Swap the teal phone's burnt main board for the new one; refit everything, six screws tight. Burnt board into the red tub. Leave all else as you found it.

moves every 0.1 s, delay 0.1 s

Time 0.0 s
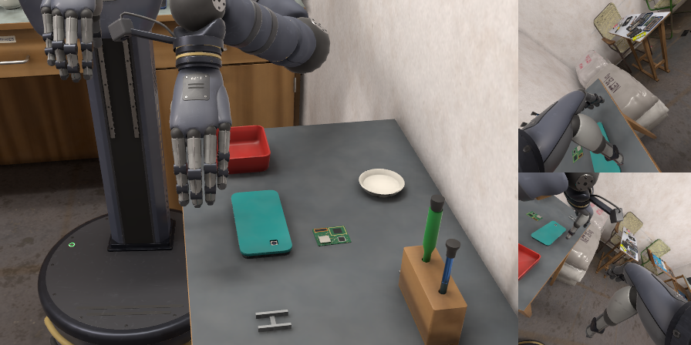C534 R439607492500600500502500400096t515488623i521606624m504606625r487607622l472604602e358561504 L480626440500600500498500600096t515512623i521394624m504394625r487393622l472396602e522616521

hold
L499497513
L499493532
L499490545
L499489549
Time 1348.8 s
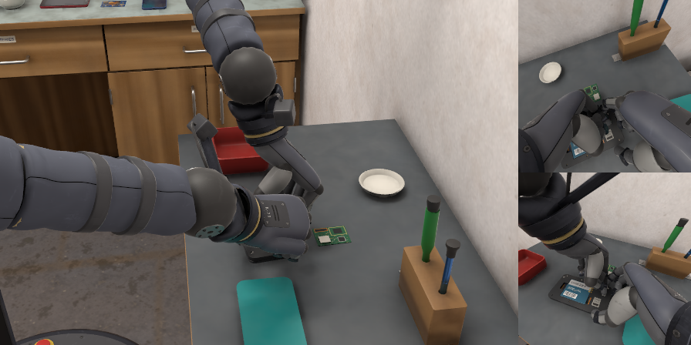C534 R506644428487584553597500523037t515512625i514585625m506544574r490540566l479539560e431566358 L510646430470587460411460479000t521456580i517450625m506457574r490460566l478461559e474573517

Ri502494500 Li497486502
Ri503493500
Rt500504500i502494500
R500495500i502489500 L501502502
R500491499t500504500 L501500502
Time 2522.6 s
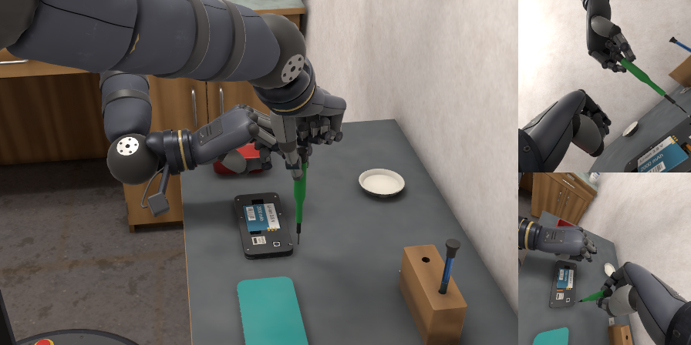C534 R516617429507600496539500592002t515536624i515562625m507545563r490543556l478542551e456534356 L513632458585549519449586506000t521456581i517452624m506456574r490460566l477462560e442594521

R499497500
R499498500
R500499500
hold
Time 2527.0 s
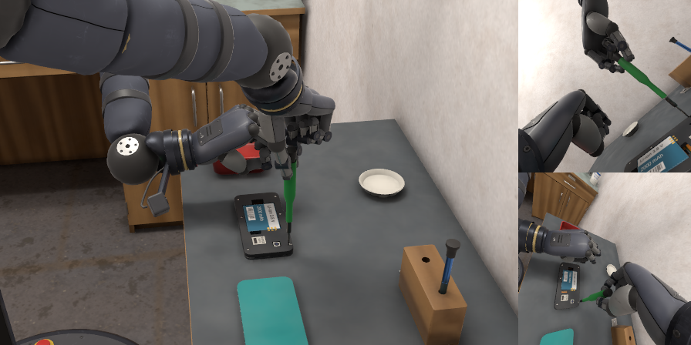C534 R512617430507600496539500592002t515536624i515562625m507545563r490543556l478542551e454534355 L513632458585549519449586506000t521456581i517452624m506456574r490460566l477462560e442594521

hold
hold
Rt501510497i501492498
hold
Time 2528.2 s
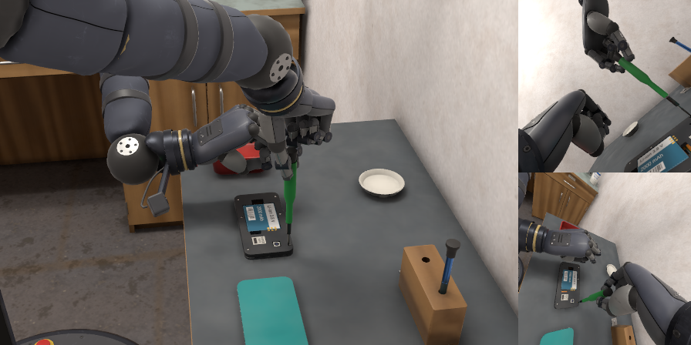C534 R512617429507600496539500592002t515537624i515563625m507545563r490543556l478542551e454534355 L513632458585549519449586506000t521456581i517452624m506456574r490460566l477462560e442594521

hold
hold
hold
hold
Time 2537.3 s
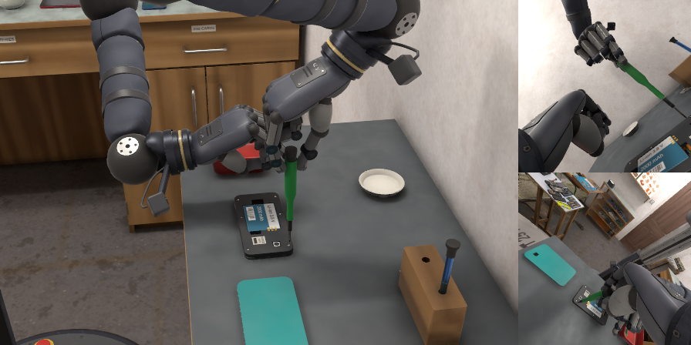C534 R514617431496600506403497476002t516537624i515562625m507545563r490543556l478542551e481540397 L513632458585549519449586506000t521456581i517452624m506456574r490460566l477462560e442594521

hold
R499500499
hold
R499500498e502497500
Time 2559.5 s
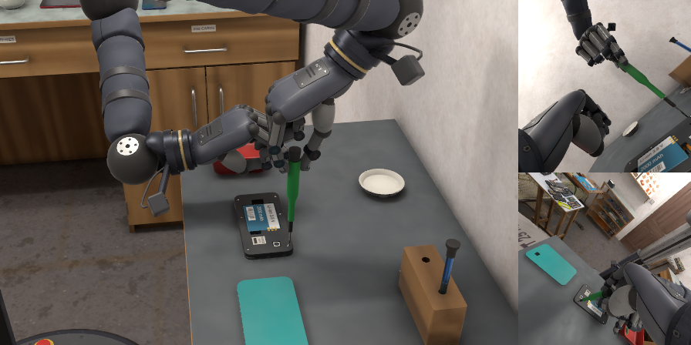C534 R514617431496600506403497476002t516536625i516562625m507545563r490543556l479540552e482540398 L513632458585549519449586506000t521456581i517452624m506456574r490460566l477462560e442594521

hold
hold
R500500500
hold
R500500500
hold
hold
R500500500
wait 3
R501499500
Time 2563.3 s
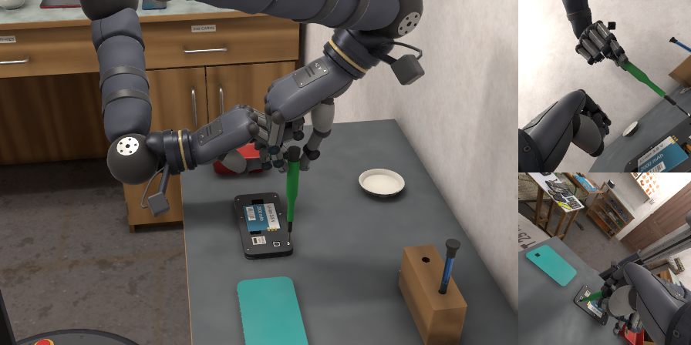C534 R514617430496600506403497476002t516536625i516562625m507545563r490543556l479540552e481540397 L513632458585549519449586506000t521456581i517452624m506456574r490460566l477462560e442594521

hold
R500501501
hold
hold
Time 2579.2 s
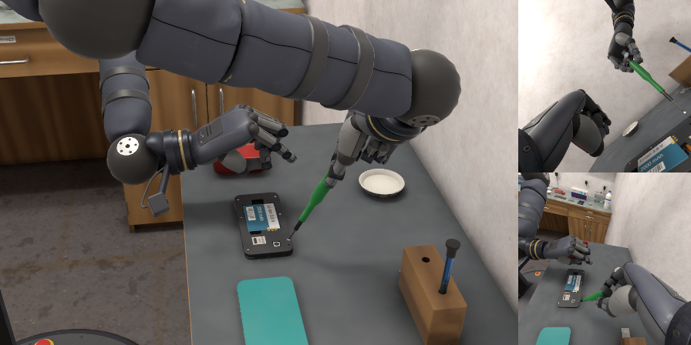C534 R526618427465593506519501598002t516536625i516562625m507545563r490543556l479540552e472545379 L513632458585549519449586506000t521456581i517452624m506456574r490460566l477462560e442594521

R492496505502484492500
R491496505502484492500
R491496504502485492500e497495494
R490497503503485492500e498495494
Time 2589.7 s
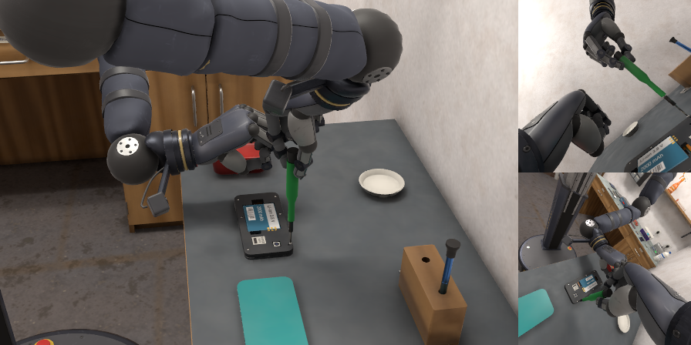C534 R514617429506600505440500580002t516536625i516562625m507545563r490543556l479540552e467543370 L513632458585549519449586506000t521456581i517452624m506456574r490460566l477462560e442594521

hold
R499500500
hold
R499500499
R499500499
R498500499
hold
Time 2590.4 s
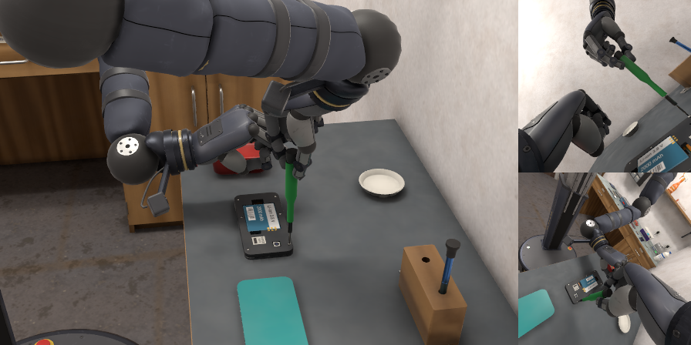C534 R513617429506600505440500580002t516536625i516562625m507545563r490543556l479540552e466543370 L513632458585549519449586506000t521456581i517452624m506456574r490460566l477462560e442594521

hold
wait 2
R500500499
hold
hold
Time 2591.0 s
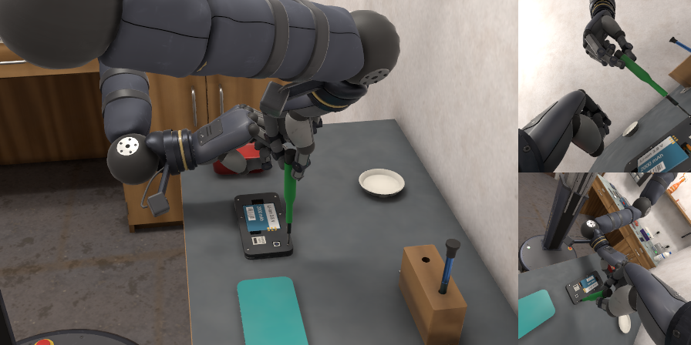C534 R513617429506600505440500580002t516536625i516562625m507545563r490543556l479540552e466543369 L513632458585549519449586506000t521456581i517452624m506456574r490460566l477462560e442594521

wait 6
R500500501
hold
hold
hold
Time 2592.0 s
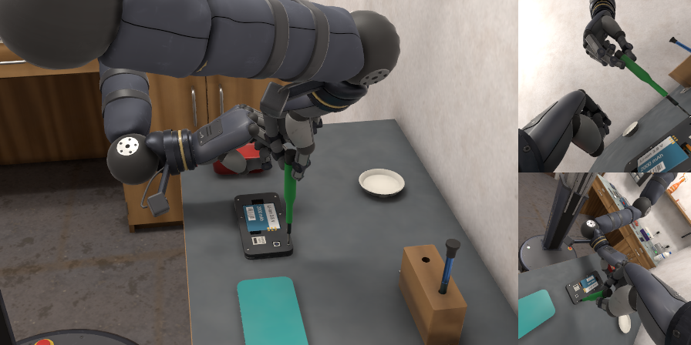C534 R513617429506600505440500580002t516536625i516562625m507545563r490543556l479540552e466543370 L513632458585549519449586506000t521456581i517452624m506456574r490460566l477462560e442594521

hold
R500500500
hold
hold
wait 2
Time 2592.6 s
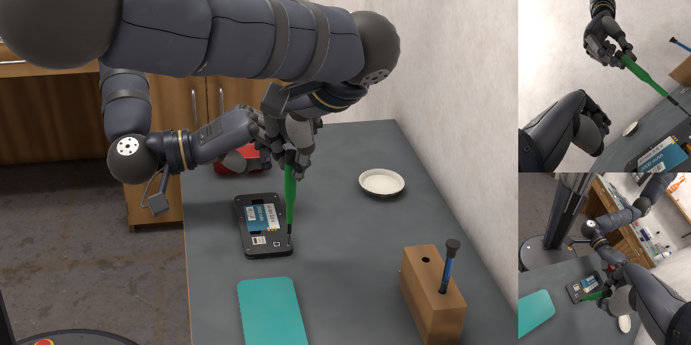C534 R513617429506600505440500580002t516536625i516562625m507545563r490543556l479540552e466543370 L513632458585549519449586506000t521456581i517452624m506456574r490460566l477462560e442594521

R500499500
hold
R500498500
R500498500
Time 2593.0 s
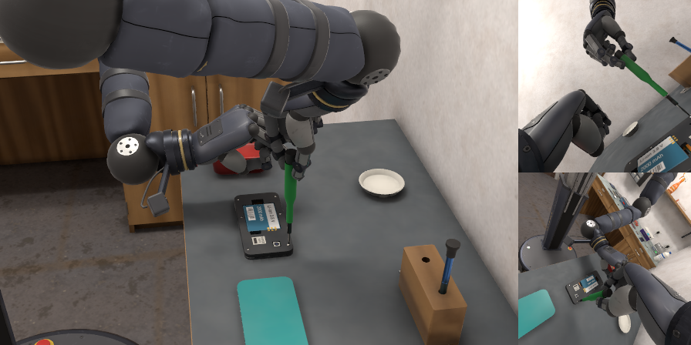C534 R513617429506600505440500580002t516536625i516562625m507545563r490543556l479540552e466543370 L513632458585549519449586506000t521456581i517452624m506456574r490460566l477462560e442594521

R500497500
hold
hold
hold
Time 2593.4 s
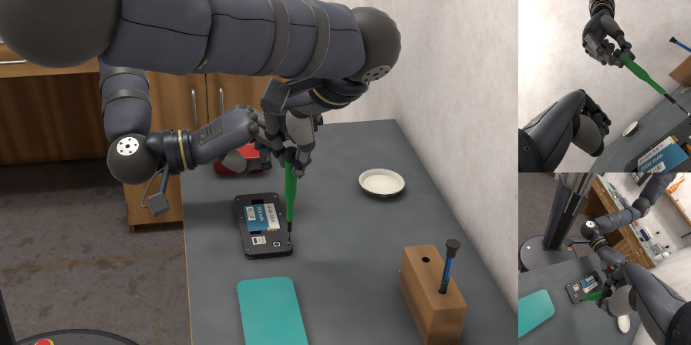C534 R513616429506600505440500580002t516536625i516562625m507545563r490543556l479540552e466542369 L513632458585549519449586506000t521456581i517452624m506456574r490460566l477462560e442594521

R500499501500501500500
R501499501500502501500
R502499501500503502500
R503499501499505503500
R505499501499507504500
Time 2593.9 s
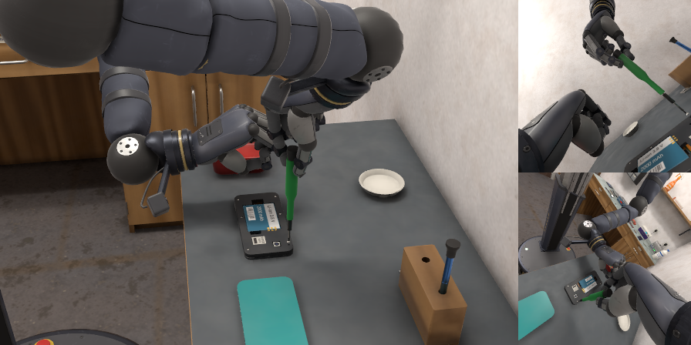C534 R514616429504600505443499582002t516536625i516562625m507545563r490543556l479540552e466542370 L513632458585549519449586506000t521456581i517452624m506456574r490460566l477462560e442594521

R506499501499508504500
R506500501499509505500
R507500501499510506500
R508500500498512506500
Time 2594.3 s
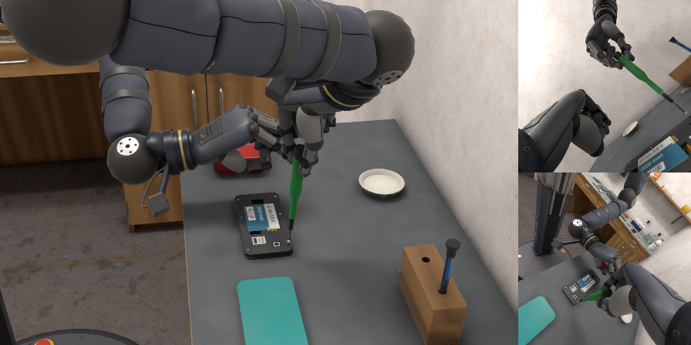C534 R516616429498600503454496589002t516536625i516562625m507545563r490543556l479540552e467543371 L513632458585549519449586506000t521456581i517452624m506456574r490460566l477462560e442594521

R509500500498513506500e505498505
R509500500498513507500
R509500499499514508500
R509501498499515508500
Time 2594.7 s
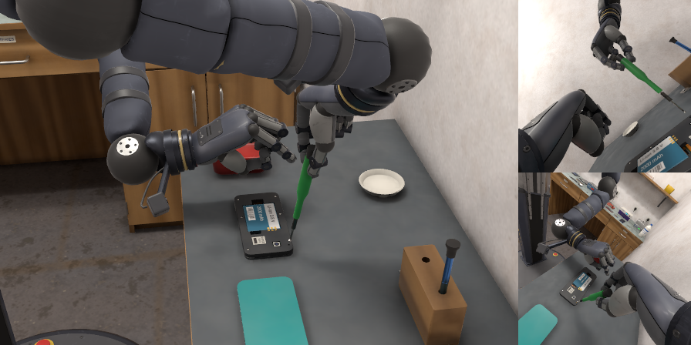C534 R520616429488599502472495596002t516536625i516562625m507545563r490543556l479540552e469543374 L513632458585549519449586506000t521456581i517452624m506456574r490460566l477462560e442594521

R510501497498515508500
R510501497498515509500
R510502497498516509500
R509503496498516508500
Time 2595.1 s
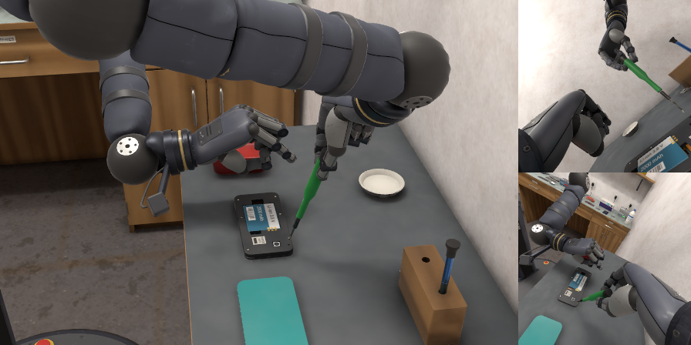C534 R524616428474596504498495600002t516536625i516562625m507545563r490543556l479540552e471545378 L513632458585549519449586506000t521456581i517452624m506456574r490460566l477462560e442594521

R509504495498516508500
R508504495498515509500
R508504495498515509500
R507504494498515508500e503500504
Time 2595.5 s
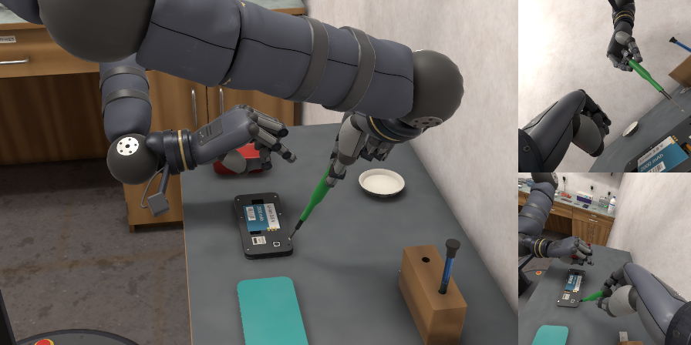C534 R527618426464593509519498598002t516536625i516562625m507545563r490543556l479540552e472546380 L513632458585549519449586506000t521456581i517452624m506456574r490460566l477462560e442594521

R507504494498514507500
R506504494498513507500
R504505494498513507500
R504504494498512507500
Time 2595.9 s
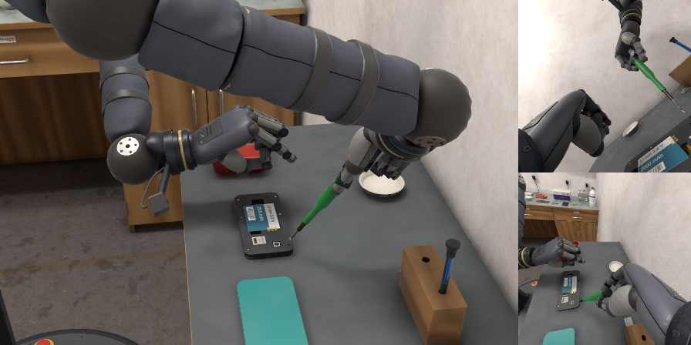C534 R529620423456589515539504592002t516536625i516562625m507545563r490543556l479540552e473546381 L513632458585549519449586506000t521456581i517452624m506456574r490460566l477462560e442594521

R504503494499511506500
R503503495499510505500
R502503495499509505500
R501503496499507504500
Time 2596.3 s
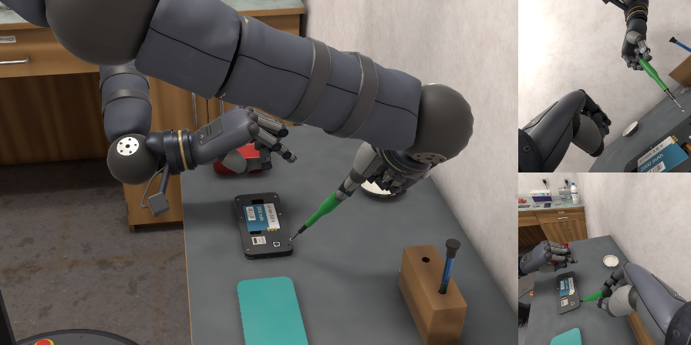C534 R530621421451585521553510584002t516536625i516562625m507545563r490543556l479540552e472548382 L513632458585549519449586506000t521456581i517452624m506456574r490460566l477462560e442594521

R501502497499505503500
R501501497499504502500
R501501499500503501500
hold
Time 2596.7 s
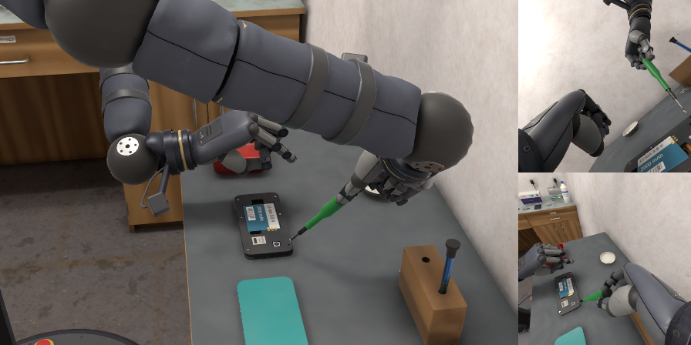C534 R531622420449583524558513580002t516536625i516562625m507545563r490543556l479540552e472548382 L513632458585549519449586506000t521456581i517452624m506456574r490460566l477462560e442594521

hold
R500499500
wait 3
R499500500
R498501500
R498502500
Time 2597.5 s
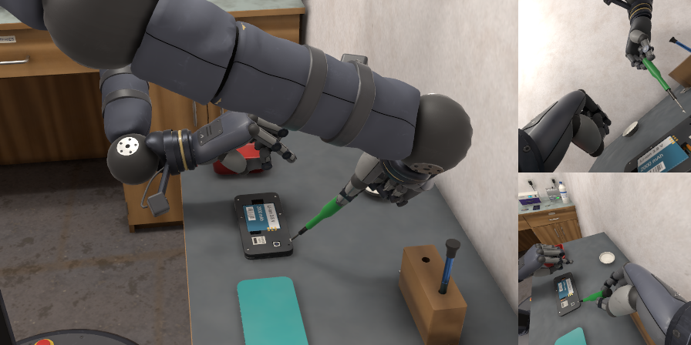C534 R531622420449583524559513580002t516536625i516562625m507545563r490543556l479540552e472548381 L513632458585549519449586506000t521456581i517452624m506456574r490460566l477462560e442594521

R499503500
hold
R499502501
hold
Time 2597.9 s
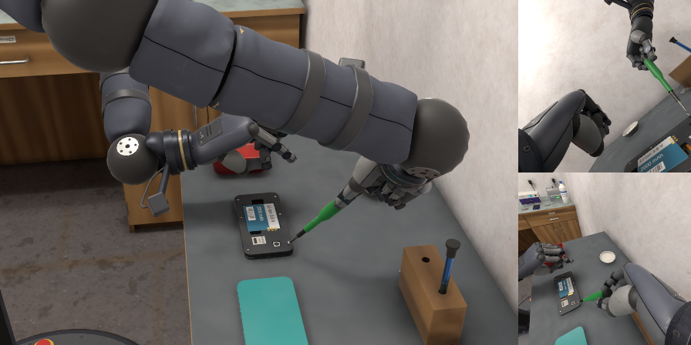C534 R530623420449583524559513580002t516536625i516562625m507545563r490543556l479540552e471549381 L513632458585549519449586506000t521456581i517452624m506456574r490460566l477462560e442594521

hold
R500500500
hold
hold
R500500500
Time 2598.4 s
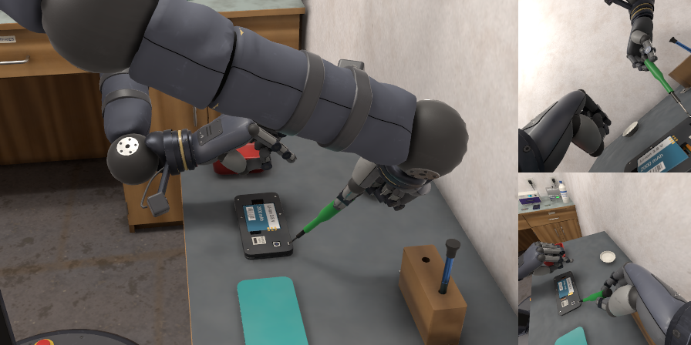C534 R530623420449583524559513580002t516536625i516562625m507545563r490543556l479540552e471549382 L513632458585549519449586506000t521456581i517452624m506456574r490460566l477462560e442594521

hold
R500501500
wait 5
R499500500
hold
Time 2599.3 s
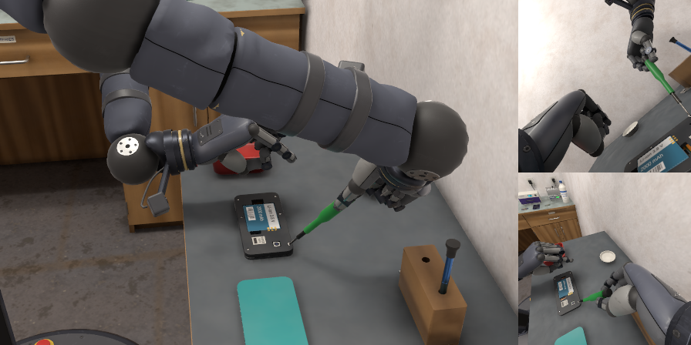C534 R530624420449583524559513580002t516536625i516562625m507545563r490543556l479540552e471549382 L513632458585549519449586506000t521456581i517452624m506456574r490460566l477462560e442594521

R500501500
hold
hold
hold
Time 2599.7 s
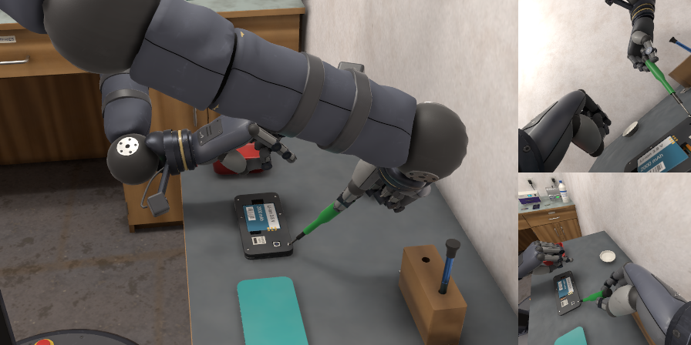C534 R530624420449583524559513580002t516536625i516562625m507545563r490543556l479540552e471549382 L513632458585549519449586506000t521456581i517452624m506456574r490460566l477462560e442594521

hold
hold
hold
hold
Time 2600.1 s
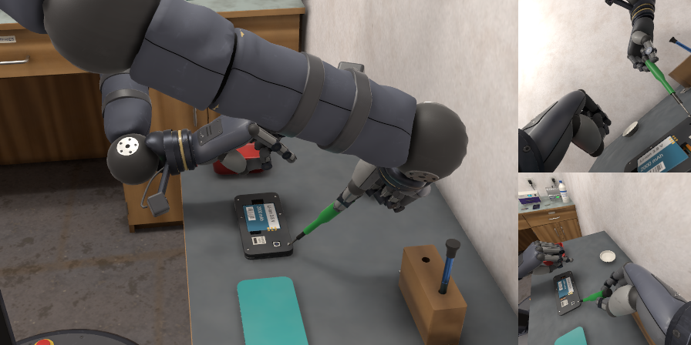C534 R530624420449583524559513580002t516536625i516562625m507545563r490543556l479540552e471549382 L513632458585549519449586506000t521456581i517452624m506456574r490460566l477462560e442594521

hold
hold
hold
hold
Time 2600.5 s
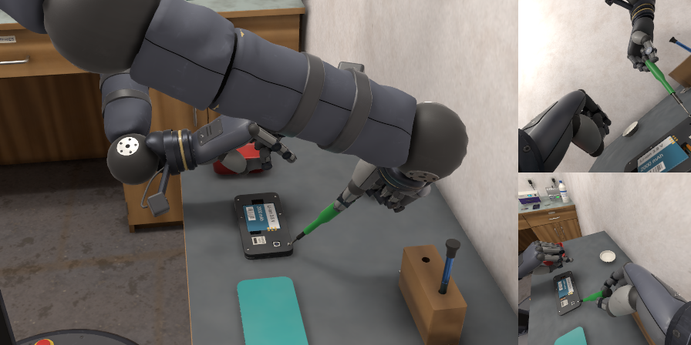C534 R530624420449583524559513580002t516536625i516562625m507545563r490543556l479540552e471549382 L513632458585549519449586506000t521456581i517452624m506456574r490460566l477462560e442594521

hold
hold
hold
hold
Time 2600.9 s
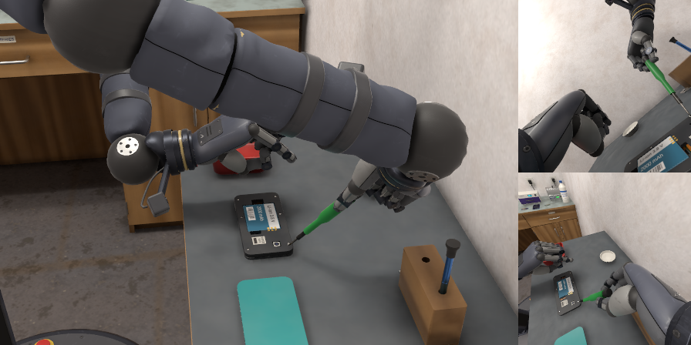C534 R530624420449583524559513580002t516536625i516562625m507545563r490543556l479540552e471549382 L513632458585549519449586506000t521456581i517452624m506456574r490460566l477462560e442594521

hold
hold
hold
hold
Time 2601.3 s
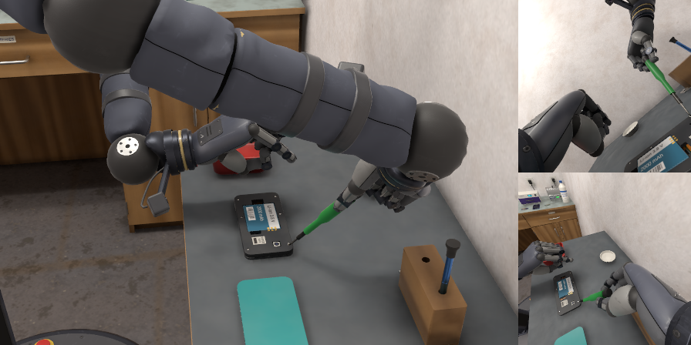C534 R530624420449583524559513580002t516536625i516562625m507545563r490543556l479540552e471549382 L513632458585549519449586506000t521456581i517452624m506456574r490460566l477462560e442594521

hold
hold
hold
hold
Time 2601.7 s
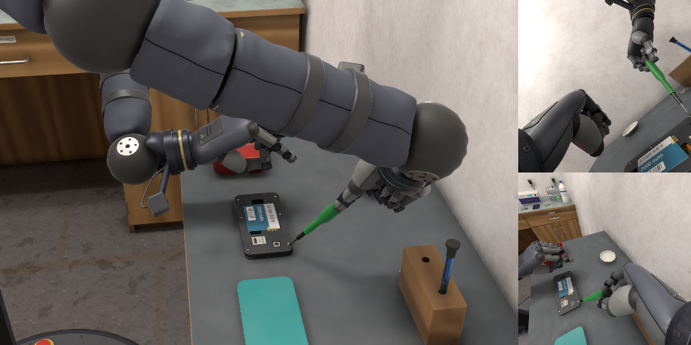C534 R530624420449583524559513580002t516536625i516562625m507545563r490543556l479540552e471549382 L513632458585549519449586506000t521456581i517452624m506456574r490460566l477462560e442594521

hold
hold
hold
hold
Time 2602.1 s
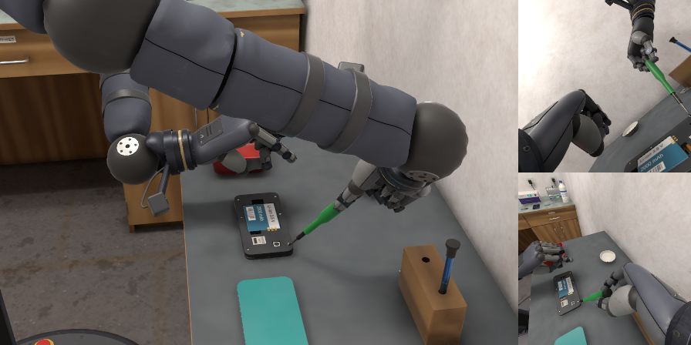C534 R530624420449583524559513580002t516536625i516562625m507545563r490543556l479540552e471549382 L513632458585549519449586506000t521456581i517452624m506456574r490460566l477462560e442594521

hold
hold
hold
hold
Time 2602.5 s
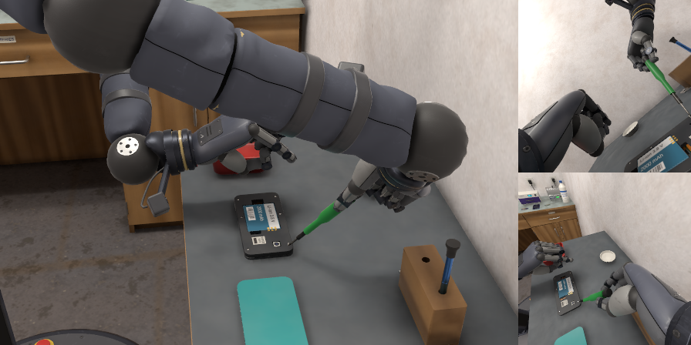C534 R530624420449583524559513580002t516536625i516562625m507545563r490543556l479540552e471549382 L513632458585549519449586506000t521456581i517452624m506456574r490460566l477462560e442594521

hold
hold
hold
hold
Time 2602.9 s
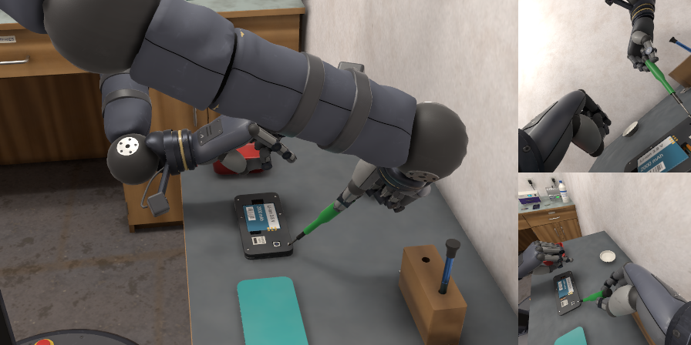C534 R530624420449583524559513580002t516536625i516562625m507545563r490543556l479540552e471549382 L513632458585549519449586506000t521456581i517452624m506456574r490460566l477462560e442594521

hold
hold
hold
hold
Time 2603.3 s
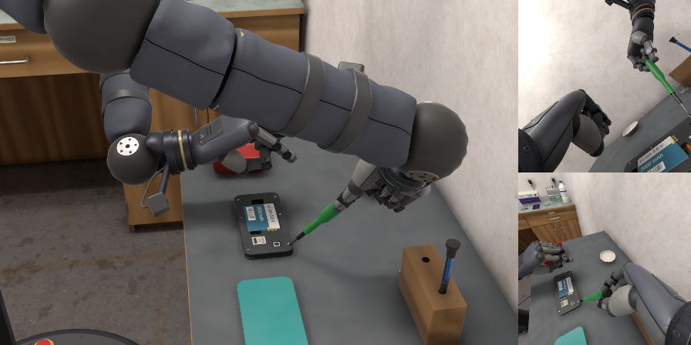C534 R530624420449583524559513580002t516536625i516562625m507545563r490543556l479540552e471549382 L513632458585549519449586506000t521456581i517452624m506456574r490460566l477462560e442594521

hold
hold
hold
hold
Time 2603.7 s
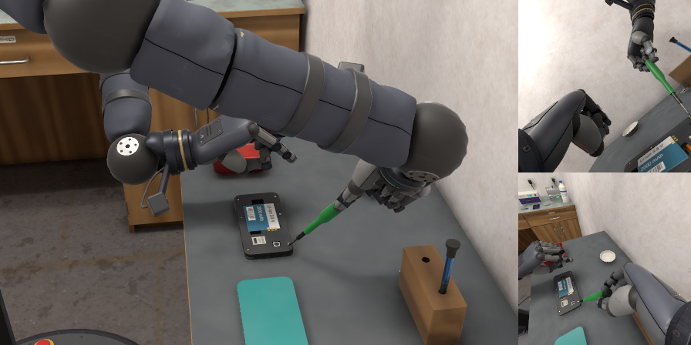C534 R530624420449583524559513580002t516536625i516562625m507545563r490543556l479540552e471549382 L513632458585549519449586506000t521456581i517452624m506456574r490460566l477462560e442594521

hold
hold
hold
hold
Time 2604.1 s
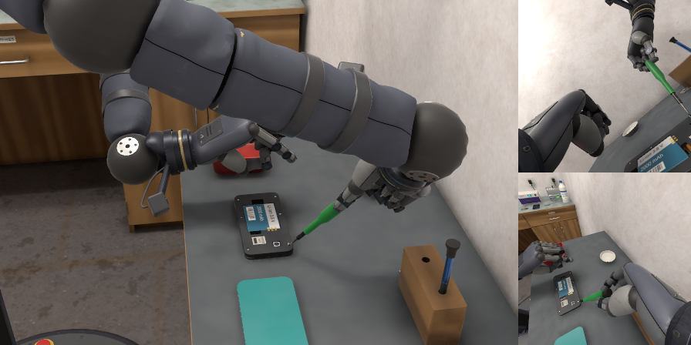C534 R530624420449583524559513580002t516536625i516562625m507545563r490543556l479540552e471549382 L513632458585549519449586506000t521456581i517452624m506456574r490460566l477462560e442594521

hold
hold
hold
hold
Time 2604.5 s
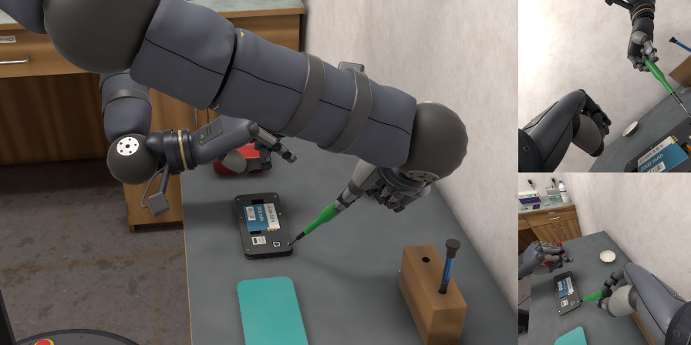C534 R530624420449583524559513580002t516536625i516562625m507545563r490543556l479540552e471549382 L513632458585549519449586506000t521456581i517452624m506456574r490460566l477462560e442594521

hold
hold
hold
hold
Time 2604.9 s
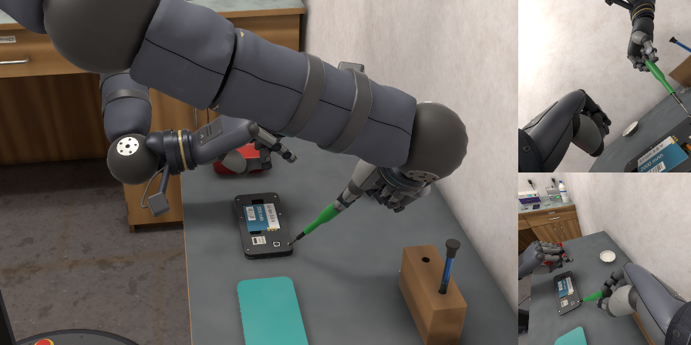C534 R530624420449583524559513580002t516536625i516562625m507545563r490543556l479540552e471549382 L513632458585549519449586506000t521456581i517452624m506456574r490460566l477462560e442594521

hold
hold
hold
hold
